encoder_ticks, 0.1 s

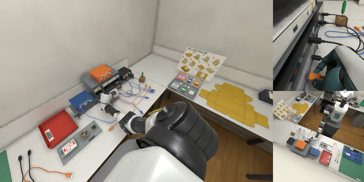R joints 29 2 44 -53 -55 134, 607 -363 54, 59 -10 -80, -13 -99 3, 4, tips 11 31 124, 17 55 125, 6 45 64, -10 43 57, -22 42 51. Torso joints 448. Base. Head -50 48. Camera 41 -64 748, 43 -51 -75, -77 -64 0
2381,2069,2552,1449,1419,3569,4,11,31,124,17,55,125,6,45,64,-10,43,57,-22,42,51,448,0,0,2048,1480,2595

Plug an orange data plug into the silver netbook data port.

2409,2059,2499,1413,1406,3641,0,23,69,106,25,15,100,6,45,62,-10,43,56,-22,42,51,447,0,0,2048,1482,2595
